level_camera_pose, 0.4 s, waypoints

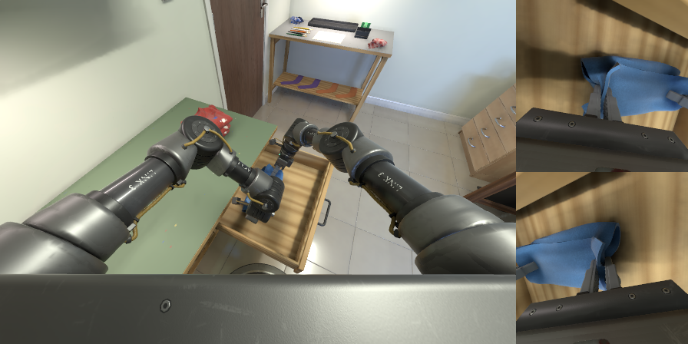R 81 695 491, -38 90 -20, 33 33 88, 12. L -9 695 309, -8 90 42, 49 -33 80, 7. Base. Head 0 54. Camera 1385, 0 81 58, 100 0 0
R520674373462590480533533588012 L498674327492590542549467580007 B500500500 E500500

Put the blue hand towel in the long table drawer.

R520676373463591480533533588007 L498676327493591541549467581005
